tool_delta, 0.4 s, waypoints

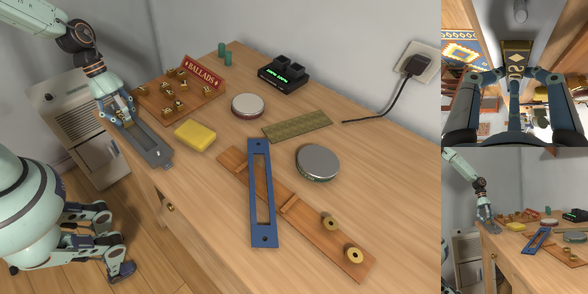R -298 551 559, 33 90 -30, 92 -24 30, 22, tips 0 -22 147, 19 14 146, -10 6 142. Base. Camera 1577, 0 78 63, 100 0 0

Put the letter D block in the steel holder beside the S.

R501500499500500500511t500495500i504502500m495503501
